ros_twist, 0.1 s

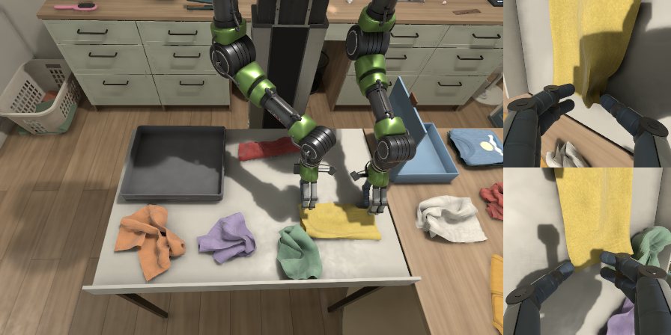R 414 40 38, 54 0 -84, 84 0 54, 33, tips 0 -26 145, 12 24 146, -12 24 146. L 436 251 36, 55 -1 -84, -84 0 -55, 32, tips 0 25 145, 12 -24 146, -12 -23 147. Base. Camera 828 -177 868, -55 5 -83, 4 100 3

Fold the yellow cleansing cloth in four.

right_twist: {linear: {x: -0.003, y: 0.001, z: 0.004}, angular: {x: 0.00, y: 0.00, z: 0.00}}
right_gripper: {position: 0.032}
right_thumb: {thumb_x: 0.000, thumb_y: 0.000, thumb_z: 0.000}
right_index: {index_x: 0.000, index_y: 0.000, index_z: 0.000}
right_middle: {middle_x: 0.000, middle_y: 0.000, middle_z: 0.000}
left_twist: {linear: {x: -0.004, y: 0.002, z: 0.001}, angular: {x: 0.00, y: 0.00, z: 0.00}}
left_gripper: {position: 0.032}
left_thumb: {thumb_x: 0.000, thumb_y: 0.000, thumb_z: 0.000}
left_index: {index_x: 0.000, index_y: 0.000, index_z: 0.000}
left_middle: {middle_x: 0.000, middle_y: 0.000, middle_z: 0.000}
cmd_vel: {linear: {x: 0.000, y: 0.000}, angular: {z: 0.00}}
